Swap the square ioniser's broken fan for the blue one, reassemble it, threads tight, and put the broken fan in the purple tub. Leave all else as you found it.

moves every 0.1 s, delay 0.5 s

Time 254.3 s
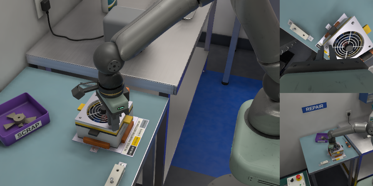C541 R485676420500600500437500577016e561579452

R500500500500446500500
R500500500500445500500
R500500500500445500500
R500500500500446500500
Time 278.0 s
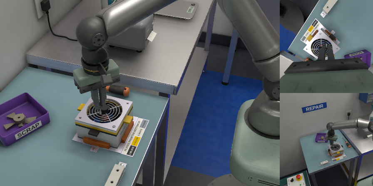C541 R474663432500600500415500447007e555586469

R497508512501493501500
hold
hold
hold
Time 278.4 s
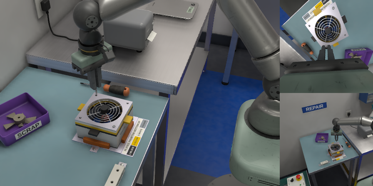C541 R470663450500600500429500430007e555588477

hold
hold
hold
R500506500
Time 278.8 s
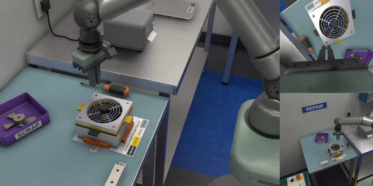C541 R469666455500600500435500424007e555590481

R500511500
R500511499
R499508499
R500510500
R500512500
R500511500
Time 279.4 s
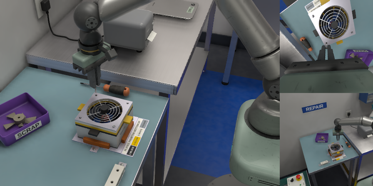C541 R470668455500600501435500424007e554590481

R500509500
R500506501
R500504501
R500502500
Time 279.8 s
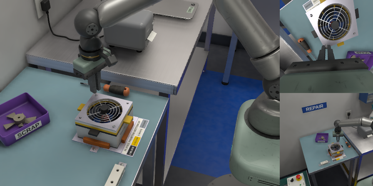C541 R469673455500600500435500424007e553592481

hold
hold
R500500500500523500500
R500500500500546500500
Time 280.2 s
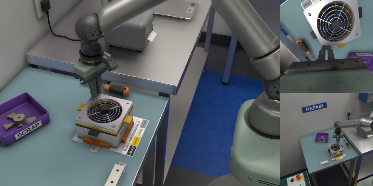C541 R469676455500600500435500424007e552592482

R500500500500554500500
R500500500500554500500
R500500500500554500500e501495488
R500500500500554500500
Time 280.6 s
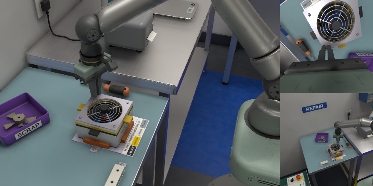C541 R469676455500600500432500427007e552592482

R500500500500555500500
R500500500500555500500
R500500500500554500500
R500500500500554500500
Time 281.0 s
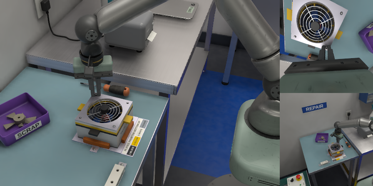C541 R469676455500600500400500510007e553589474

R500500500500555500500
R500500500500555500500
R500500500500554500500
R500500500500554500500
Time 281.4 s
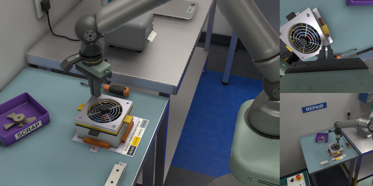C541 R469676455500600500440500580007e553586467

R500500500500554500500
R500500500500554500500
R500500499500554500500
R500500499500554500500e501498491
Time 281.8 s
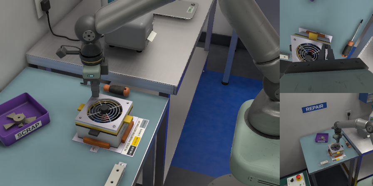C541 R469676455500600500510500600007e553585463

R500500500500555500500
R500500500500555500500
R500500500501555500500
R500500500500554500500
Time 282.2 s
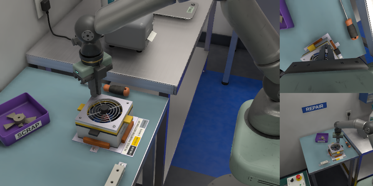C541 R469676455500600500586500551007e553584455

R500500500500554500500
R500500500500551500500
R500500500500532500500
R500500500500508500510
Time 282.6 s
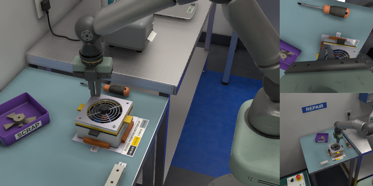C541 R469676455500600500596500470007e553584451

R500500500500480500509
R500500500501457500500
R500500501500447500500
R501500500500445500500
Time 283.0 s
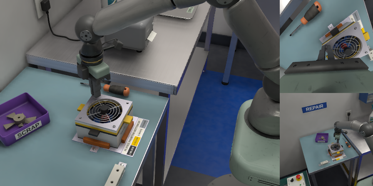C541 R469676455500600500557500418007e553584446

R500500501500446500500
R500500500500446500500
R500500500500446500500
R500500499500446500500e500501516
